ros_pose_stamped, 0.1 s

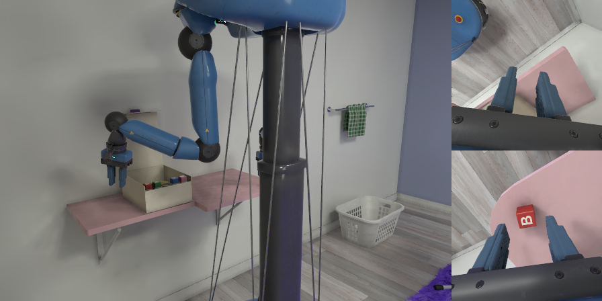R 328 -367 74, 5 -1 -100, 33 94 0, 53. L 264 456 211, 19 0 -98, 75 64 15, 30. Base. Camera -844 839 556, 76 -61 -21, -63 -78 -1
right_pose: {position: {x: 0.3277, y: -0.3668, z: 0.0737}, orientation: {x: 0.168, y: 0.986, z: -0.004, w: 0.024}}
right_gripper: {position: 0.0527}
left_pose: {position: {x: 0.2636, y: 0.4564, z: 0.2115}, orientation: {x: 0.421, y: 0.902, z: 0.041, w: 0.088}}
left_gripper: {position: 0.0297}
base: {forward: 0.0000, left: 0.0000, turn_left: 0.000}

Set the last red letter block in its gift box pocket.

right_pose: {position: {x: 0.3285, y: -0.3665, z: 0.0716}, orientation: {x: 0.167, y: 0.986, z: -0.004, w: 0.024}}
right_gripper: {position: 0.0477}
left_pose: {position: {x: 0.2633, y: 0.4564, z: 0.2115}, orientation: {x: 0.421, y: 0.902, z: 0.041, w: 0.088}}
base: {forward: -0.0002, left: 0.0001, turn_left: 0.000}
